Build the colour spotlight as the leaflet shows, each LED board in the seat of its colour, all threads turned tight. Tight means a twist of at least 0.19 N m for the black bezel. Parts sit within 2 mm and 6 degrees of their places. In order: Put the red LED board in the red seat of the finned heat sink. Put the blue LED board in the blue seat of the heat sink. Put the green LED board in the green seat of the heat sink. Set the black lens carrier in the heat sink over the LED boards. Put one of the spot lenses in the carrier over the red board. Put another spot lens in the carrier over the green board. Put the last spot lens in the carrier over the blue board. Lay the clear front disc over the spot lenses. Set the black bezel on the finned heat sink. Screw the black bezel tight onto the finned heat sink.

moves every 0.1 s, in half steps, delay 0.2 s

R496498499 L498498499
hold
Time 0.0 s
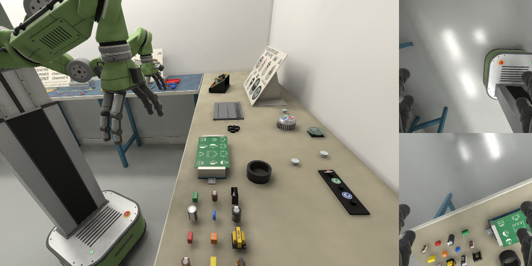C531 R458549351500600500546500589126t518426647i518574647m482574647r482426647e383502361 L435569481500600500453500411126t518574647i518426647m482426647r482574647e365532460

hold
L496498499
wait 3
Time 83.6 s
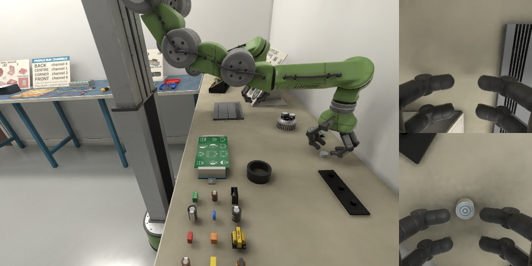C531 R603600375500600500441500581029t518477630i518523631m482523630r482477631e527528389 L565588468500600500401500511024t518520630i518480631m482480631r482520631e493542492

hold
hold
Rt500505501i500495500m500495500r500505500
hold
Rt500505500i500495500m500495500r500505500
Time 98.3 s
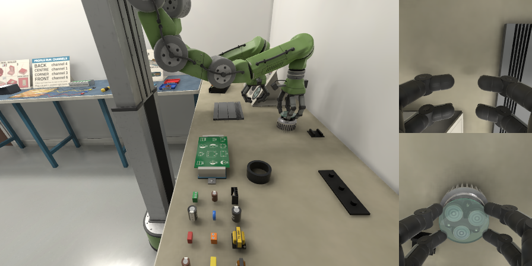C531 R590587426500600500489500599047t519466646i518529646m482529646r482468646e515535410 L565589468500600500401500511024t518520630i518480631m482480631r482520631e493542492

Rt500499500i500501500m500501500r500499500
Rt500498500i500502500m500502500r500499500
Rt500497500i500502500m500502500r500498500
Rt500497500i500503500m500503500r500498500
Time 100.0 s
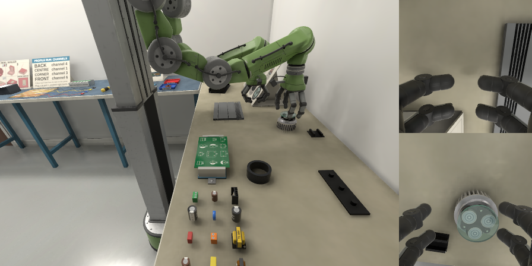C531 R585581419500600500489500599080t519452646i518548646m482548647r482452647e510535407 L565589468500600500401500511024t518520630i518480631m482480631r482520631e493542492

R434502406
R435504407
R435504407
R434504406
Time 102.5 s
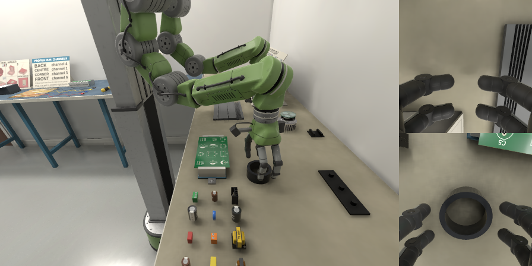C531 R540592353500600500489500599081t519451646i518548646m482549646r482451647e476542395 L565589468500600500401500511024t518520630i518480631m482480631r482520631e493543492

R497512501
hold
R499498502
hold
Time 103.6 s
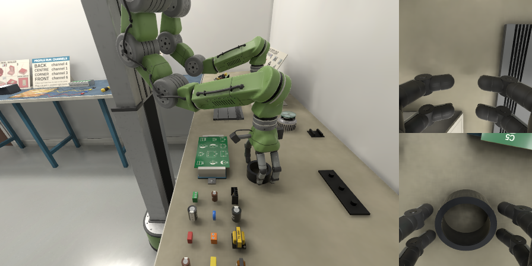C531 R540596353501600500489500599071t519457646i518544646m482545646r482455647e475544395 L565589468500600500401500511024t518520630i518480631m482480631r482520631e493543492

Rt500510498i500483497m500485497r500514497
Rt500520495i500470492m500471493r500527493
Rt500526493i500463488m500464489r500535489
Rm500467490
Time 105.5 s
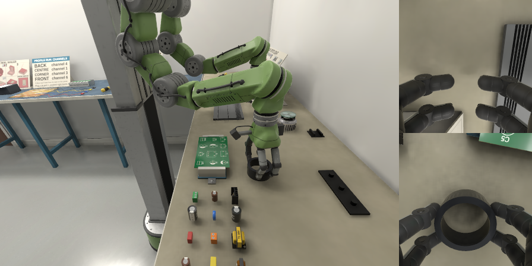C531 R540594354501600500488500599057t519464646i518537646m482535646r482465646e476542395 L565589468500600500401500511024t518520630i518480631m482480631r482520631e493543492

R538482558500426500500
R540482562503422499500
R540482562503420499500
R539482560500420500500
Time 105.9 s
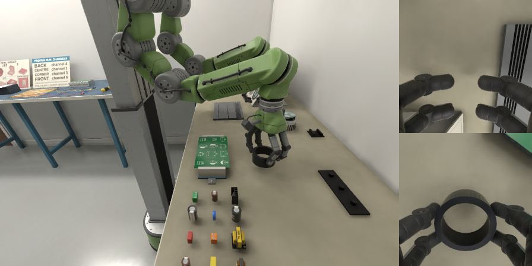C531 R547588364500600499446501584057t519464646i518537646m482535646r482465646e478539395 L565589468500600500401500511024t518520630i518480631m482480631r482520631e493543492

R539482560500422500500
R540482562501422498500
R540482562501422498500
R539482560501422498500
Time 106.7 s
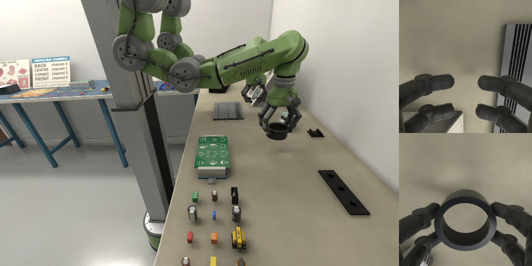C531 R564582388500600500400500490057t519464646i518536646m482535646r482465646e489532398 L565589468500600500401500511024t518520630i518480631m482480631r482520631e493543492

R539482560503422499500
R540482562503422499500
R541482560501422498500
R540486559501422498500
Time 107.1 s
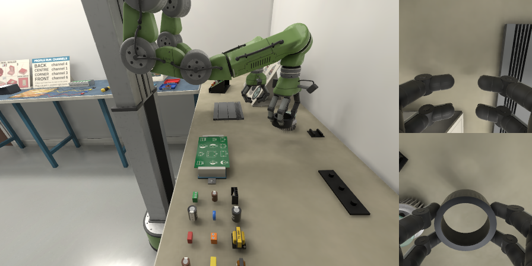C531 R574578402499600500427499431057t519464646i518536646m482535646r482465646e498527401 L565589468500600500401500511024t518520630i518480631m482480631r482520631e493543492

R537488559501422498500
R537490559501424498500
R535490555501428498500
R528494544501442498500
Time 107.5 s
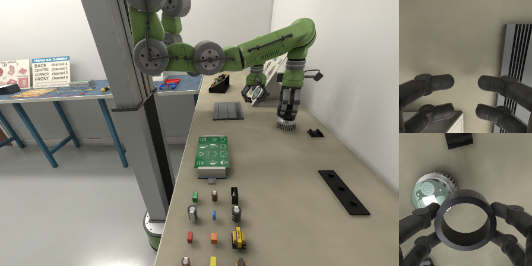C531 R582575414499600500470500405057t519464646i518536646m482535646r482465646e507521405 L565589468500600500401500511024t518520630i518480631m482480631r482520631e493543492

R520494531501458498500
R509496516501476498500
Rt499525493i501464489m501468490r501532490
hold
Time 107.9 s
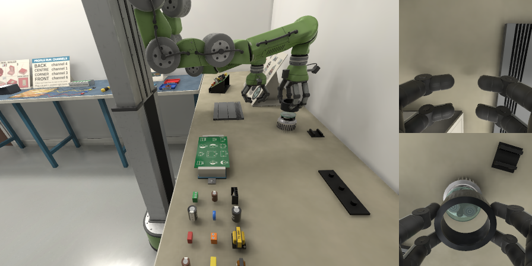C531 R589574425499600500521500402057t519464646i518537646m482535646r482465646e514517410 L565589468500600500401500511024t518520630i518480631m482480631r482520631e493543492

R498496499i501464489m501468490r501532490
Ri501464489m501468490r501532490
R497500501500500500500i501464489m501468490r501532490
R496512499500494500500i501464489m501468490r501532490
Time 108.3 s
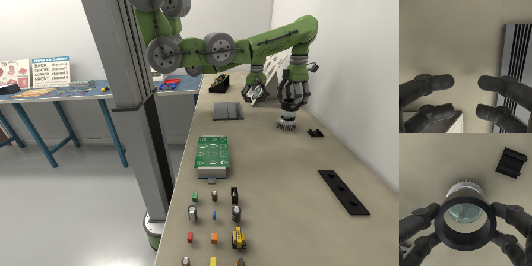C531 R590574426500600500524500403057t519464646i518537646m482535646r482465646e514517410 L565589468500600500401500511024t518520630i518480631m482480631r482520631e493543492

R496520499500486500500i501464489m501468490r501532490
R495524497500484500500i501464489m501468490r501532490
R497524498500484500500i501464489m501468490r501532490
R496524499i501464489m501468490r501532490
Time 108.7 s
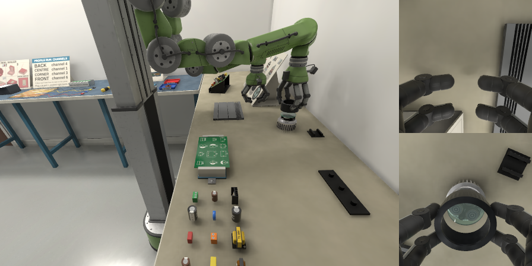C531 R590576426500600500529500404057t519464646i518537646m482535646r482465646e514518410 L565589468500600500401500511024t518520630i518480631m482480631r482520631e493543492

R498522499498496499500i501464489m501468490r501532490
R497522501i501464489m501468490r501532490
R497518501i501464489m501468490r501532490
R497520501i501464489m501468490r501532490
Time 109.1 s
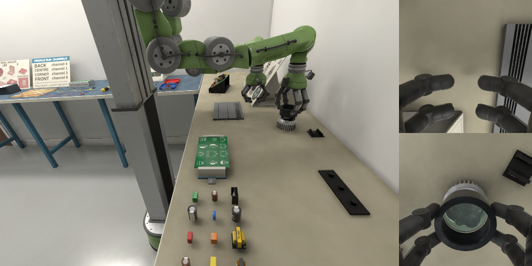C531 R589582425499600500536500407057t519464646i518537646m482535646r482465646e514520410 L565589468500600500401500511024t518520630i518480631m482480631r482520631e493543492

R498518499i501464489m502468490r502532490
R498510499501500498500i502464489m502468490r502532490
Ri502464489m502468490r502532490
Ri502464489m502468490r502532490
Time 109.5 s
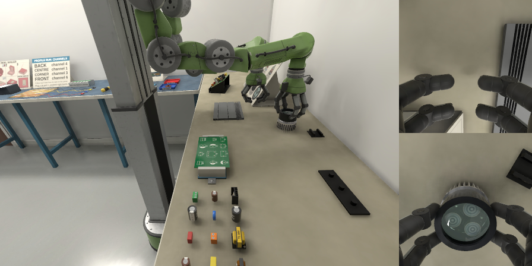C531 R589586425500600499536499407057t519464646i518537646m482535646r482465646e514522410 L565589468500600500401500511024t518520630i518480631m482480631r482520631e493543492

Ri502464489m502468490r502532490
Ri502464489m502468490r502532490
R498502499i502464489m502468490r502532490
R498504499500504500500i502464489m502468490r502532490
R498508499500526500500i502464489m502468490r502532490
R498510499499554502500i502464489m502468490r502532490e503502502 Le503502499
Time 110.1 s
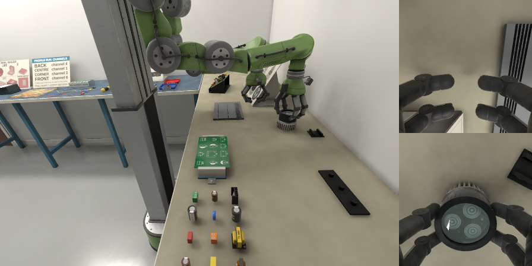C531 R589587425500600500536500407057t519464646i518537646m482535646r482465646e513522410 L565589468500600500401500511024t518520630i518480631m482480631r482520631e493543492

R498510499497582501500i502464489m502468490r502532490e502508501
R498510499498602499500i502464489m502468490r502532490e500514500
R497510498500610500500i502464489m502467490r502532491 Le500496500
R497510498499612502500i502464489m502467490r502532491
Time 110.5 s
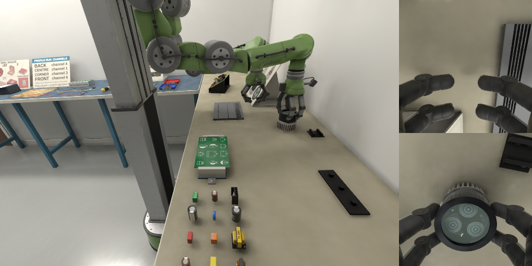C531 R589587425500600500501500400057t519464646i518537646m482535646r482465646e514523410 L564588468500600500401500511024t518520630i518480631m482480631r482520631e493543492

R498510496499612502500i502464489m502468490r502532490
R498510496500612500500i502464489m502467490r502532491
R496510495500612500500i502464489m502467490r502532491
R496510495499612502500i502464489m502467490r502532491
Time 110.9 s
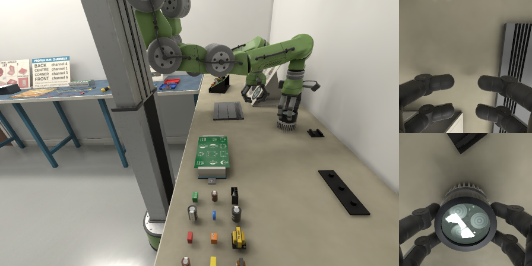C531 R589587426500600500437500423057t519464646i518537646m482535646r482465646e514526410 L565589468500600500401500511024t518520630i518480631m482480631r482520631e493543492

R496510495499612502500i502464489m502468490r502532490
R495510497500610500500i502464489m502468490r502532491
R495510497500612500500i502464489m502467490r502532491
R493510495499612502500i502464489m502468490r502532490
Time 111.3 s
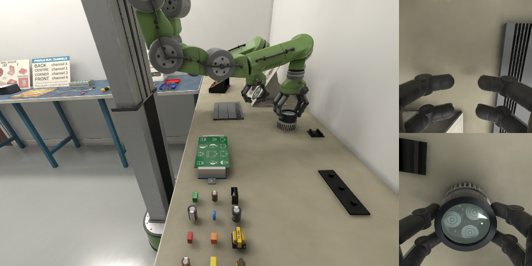C531 R590587426500600500400500503057t519464646i518537646m482535646r482465646e514529410 L565589468500600500401500511024t518520630i518480631m482480631r482520631e493543492

R493510495499612502500i502464489m502468490r502532490
R492510497500612500500i502464489m502468490r502532490
R492510497500612500500i502464489m502468490r502532491
R492510497502612501500i502464489m502468490r502532490
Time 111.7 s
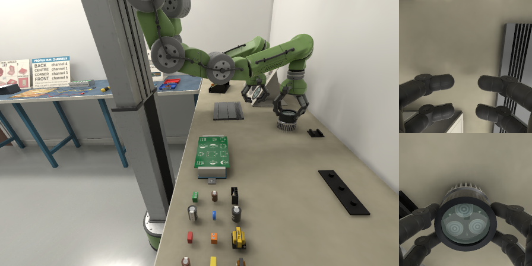C531 R590587426500600499433501575057t519464646i518537646m482535646r482465646e515532410 L565589468500600500401500511024t518520630i518480631m482480631r482520631e493543492

R493510500502612501500i502464489m502468490r502532490
R493510500499610502500i502464489m502467490r502532491
R493510500499610502500i502464489m502468490r502532491
R493510500500612500500i502464489m502467490r502532491
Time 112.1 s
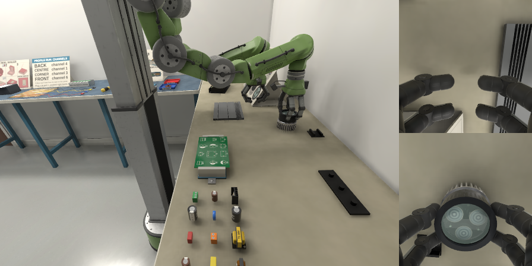C531 R590587425501600500508500600057t519464646i518537646m482535646r482465646e515535410 L565589468500600500401500511024t518520630i518480631m482480631r482520631e493543492

R493510500500612500500i502464489m502468490r502532490
R494510501502608501500i502464489m502467490r502532491
R493510503502594501500i502464489m502468490r502532491
R493508503500574500500i502464489m502468490r502532491
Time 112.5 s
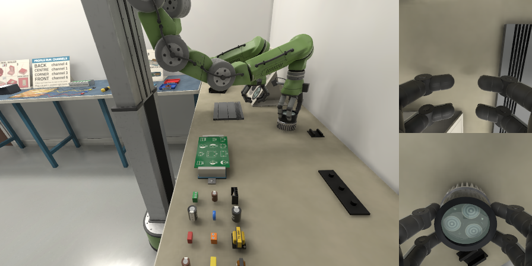C531 R590587425501600499578500563057t519464646i518537646m482535646r482465646e515537410 L565589468500600500401500511024t518520630i518480631m482480631r482520631e493543492

R495504504500542500500i502464489m502467490r502532491
R496500502i502464489m502467490r502532491
Ri502464489m502467490r502532491
Ri502464489m502468490r502532491
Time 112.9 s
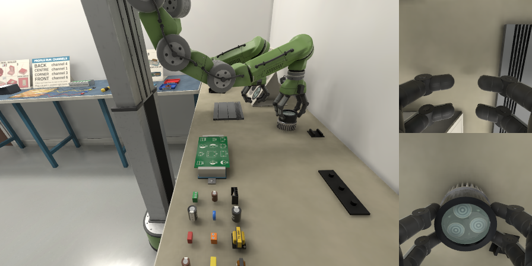C531 R590587425500600500599500515057t519464646i518537646m482535646r482465646e515538410 L565589468500600500401500511024t518520630i518480631m482480631r482520631e493543492

Ri502464489m502468490r502532491
R496500502i502464489m502467490r502532491
Rt499519496i502472493m502475494r502524494
Rt500507499i501490499m501491499r501509499
Rt500499500i500501500m500501500r500499500
Rt500499500i500501500m500501500r500499500
Rt500498500i500501500m500501500r500498500
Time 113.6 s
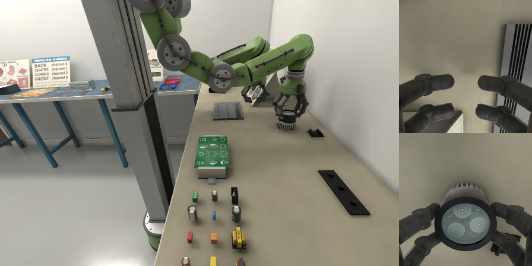C531 R589587425500600500599500514057t519464646i518537646m482535646r482465646e515538410 L565589468500600500401500511024t518520630i518480631m482480631r482520631e493543492

Rt500498500i500501500m500501500r500498500
Rt500495500i500505500m500505500r500494500
Ri500505500m500506500r500493500
Ri500504500m500506500r500495500
Rt499499500i500501500m500502500r500498500
hold
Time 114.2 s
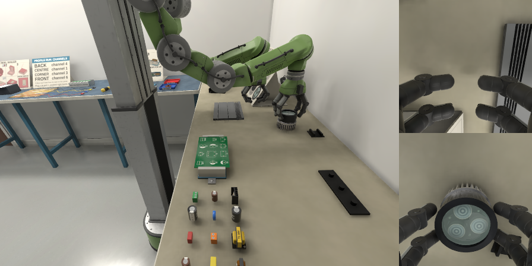C531 R589587425500600500599500514068t519458646i518542646m482541646r482459646e515539410 L565589468500600500401500511024t518520630i518480631m482480631r482520631e493543492

hold
R498498499500496500500
R497498501500474500500
R498498503500446500500
R498498503500418500500
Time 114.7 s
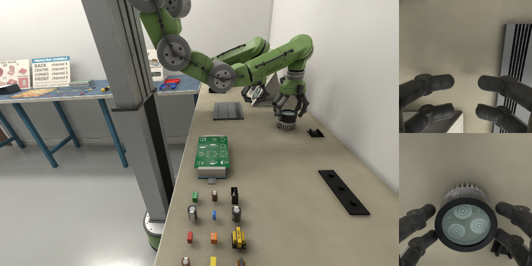C531 R589587425500600500599500515071t518457646i518544646m482543646r482457646e515539410 L565589468500600500401500511024t518520630i518480631m482480631r482520631e493543492

R497500501500400500500
R497500498500392500500
R498498499500388500500
R499498502500388500500
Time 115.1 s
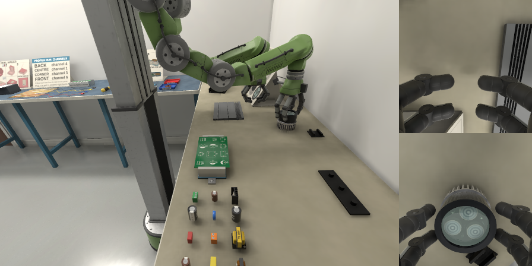C531 R589587426500600500576500565071t518457646i518544646m482543646r482457646e515537410 L565589468500600500401500511024t518520630i518480631m482480631r482520631e493543492

R497500501500388500500
R498498499500390500500
R498498499500390500500
R498498499500388500500
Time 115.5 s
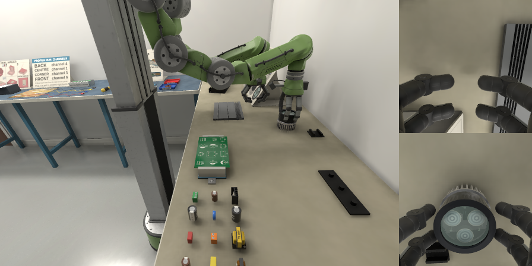C531 R589588426500600500505500600071t518457646i518544646m482543646r482457646e514536410 L565589468500600500401500511024t518520630i518480631m482480631r482520631e493543492

R496500499500388500500
R497498501500390500500
R497498501500390500500
R498498499500390500500
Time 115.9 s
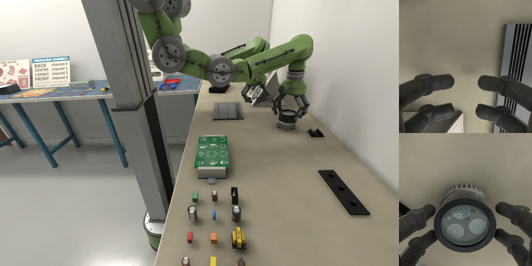C531 R589587426500600500430500572071t518457646i518544646m482543646r482457646e514533410 L565589468500600500401500511024t518520630i518480631m482480631r482520631e493543492

R498500499500388500500
R498498499500388500500
R497498501500390500500
R497498501501390498500
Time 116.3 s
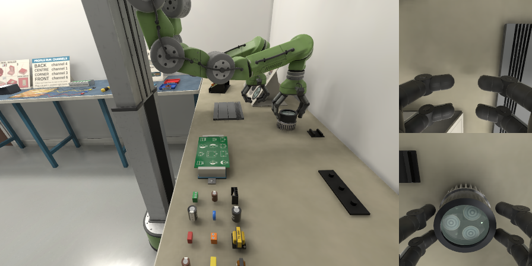C531 R589587426500600500400500498071t518457646i518544646m482543646r482457646e514531410 L565589468500600500401500511024t518520630i518480631m482480631r482520631e493543492

R497498501501388498500
R498498499500388500500
R498498499500392500500
R498500499500408500500
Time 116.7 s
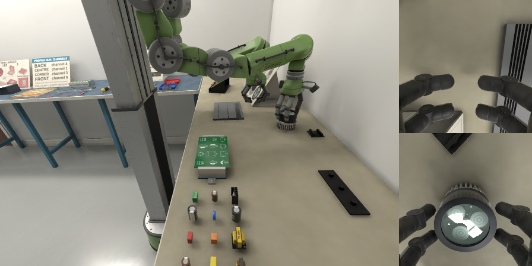C531 R589587426500600500426500433071t518457646i518544646m482543646r482457646e514528410 L565589468500600500401500511024t518520630i518480631m482480631r482520631e493543492

R498500499500428500500
R497498501500460500500
R497498501500486500500
hold
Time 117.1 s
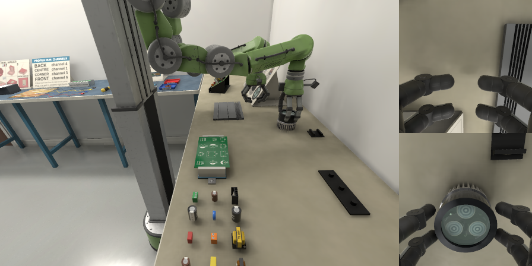C531 R589587426500600500494500400071t518457646i518544646m482543646r482457646e514526410 L565589468500600500401500511024t518520630i518480631m482480631r482520631e493543492

hold
Rt500503500i500497500m500497500r500503500
Rt500509500i500491500m500491500r500509500
R498500499501500498500t500512500i500488500m500488500r500512500
R498504499501504498500t500503500i500495500m500495500r500505500
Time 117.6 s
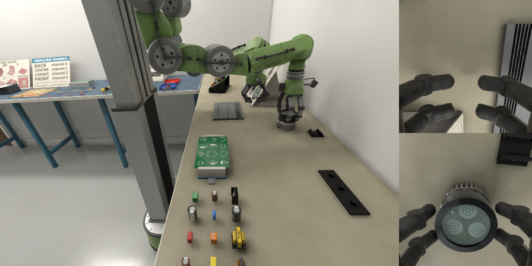C531 R589587426500600500501500400068t518458646i518543646m482542646r482458646e514525410 L565589468500600500401500511024t518520630i518480631m482480631r482520631e493543492

R496506499500528500500t500510499i500484498m500484498r500515498
R496506499500554500500t500520495i500471492m500471492r500528492
R497506501502582501500t500526492i500463488m500463488r500536488
R497506501502600501500t500525493
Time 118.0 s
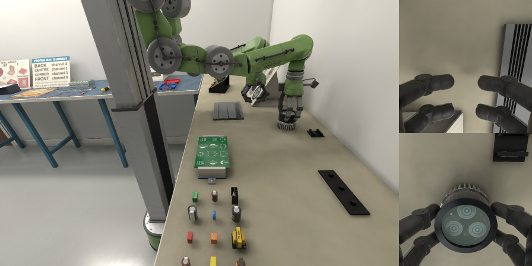C531 R589588426501600500488500401057t518464646i518537646m482537646r482464646e514526410 L565588468500600500401500511024t518520630i518480631m482480631r482520631e493543492

R497506501499608502500r500534489
R496506499499610502500i500465489
R496506499500612500500
R496506499502612501500m500465489
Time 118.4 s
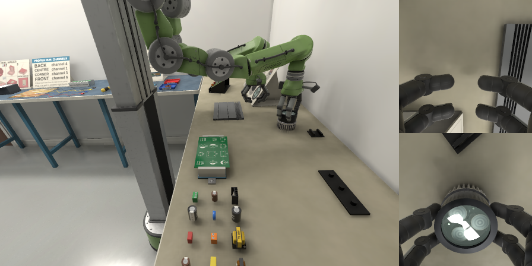C531 R590588426500600500425500433055t519465646i518536646m482536646r482465646e514529410 L565589468500600500401500511024t518520630i518480631m482480631r482520631e493543492

R496506499502612501500
R496506499500610500500
R496504499499610502500
R496506499501612503500
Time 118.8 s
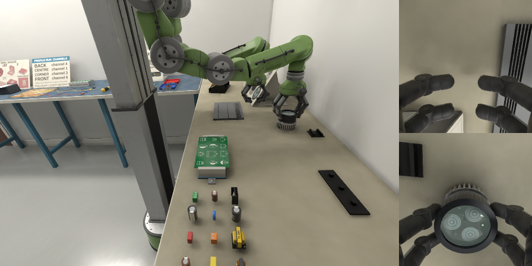C531 R590588426501600500400501508055t519465646i518536646m482535646r482465646e514532410 L565589468500600500401500511024t518520630i518480631m482480631r482520631e493543492

R496506499502612501500
R496504499500610500500
R496506499500610500500
R496506499502612501500
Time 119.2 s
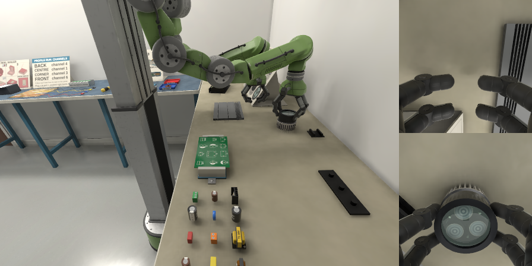C531 R590588426500600500437500578055t519465646i518536646m482535646r482465646e514534410 L565589468500600500401500511024t518520630i518480631m482480631r482520631e493543492

R497506501502612501500
R496506502502610501500
R496504502500610500500
R497504501500610500500
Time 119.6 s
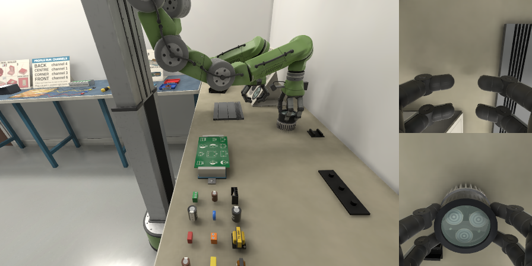C531 R590588426500600500502500600055t519465646i518536646m482535646r482465646e515537410 L565589468500600500401500511024t518520630i518480631m482480631r482520631e493543492

R497506501502612501500
R497506501502608501500
R497504501500594500500
R497504501500572500500
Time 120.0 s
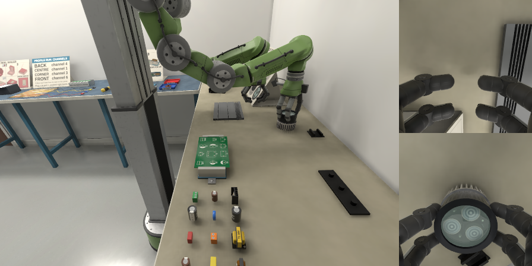C531 R589588425500600500580500560055t519465646i518536646m482535646r482465646e515539410 L565588468500600500401500511024t518520630i518480631m482480631r482520631e493543492

R497500501500542500500
R497496501
hold
hold
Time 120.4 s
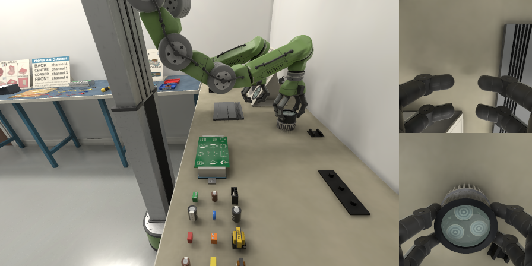C531 R589588425500600500598500522055t519465646i518536646m482535646r482465646e515540410 L565589468500600500401500511024t518520630i518480631m482480631r482520631e493543492

Rt499518495i501473493m501473493r501526493
Rt500506499i500490499m500490499r500509499
Rt500499500i500501500m500501500r500499500
Rt500499500i500501500m500501500r500499500
Rt500499500i500502500m500502500r500499500
Rt500498500i500502500m500502500r500499500
Rt500495500i500505500m500505500r500494500
Rt500494500i500505500m500506500r500493500
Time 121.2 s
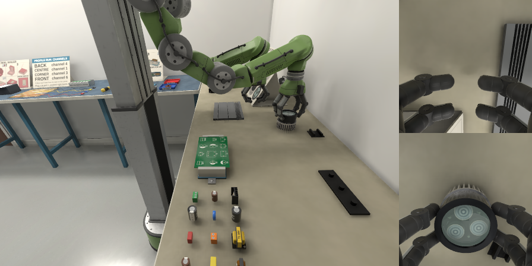C531 R589588426500600500598500521060t519462646i518539646m482538646r482463646e515540410 L565589468500600500401500511024t518520630i518480631m482480631r482520631e493543492

Rt500496500i500503500m500504500r500495500
R497498501
hold
hold
R498498499500496500500
